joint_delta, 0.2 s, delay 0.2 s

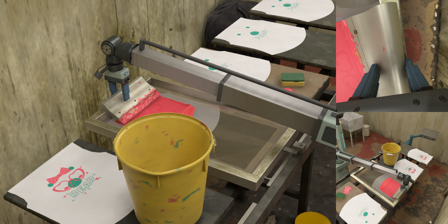R joints -5 100 325 340 0 -102 96, 1184 107 60, -4 0 -100, 100 0 -4, 52. Camera 1 1410 1091, 50 -68 -54, -83 -56 -6

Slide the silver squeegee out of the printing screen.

R500498497498500510500461
